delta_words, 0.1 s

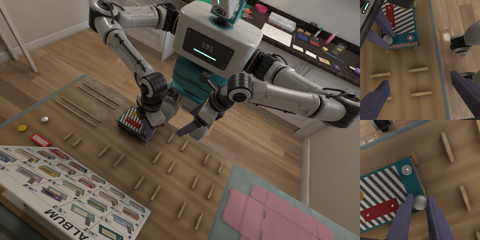R 5 611 379, 0 100 0, 51 0 -86, 24. L 150 521 387, -30 94 17, 48 -1 88, 109. Camera 684, 18 78 59, 97 -23 0

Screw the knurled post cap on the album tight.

R right 0 cw 28 close 24 L right 0
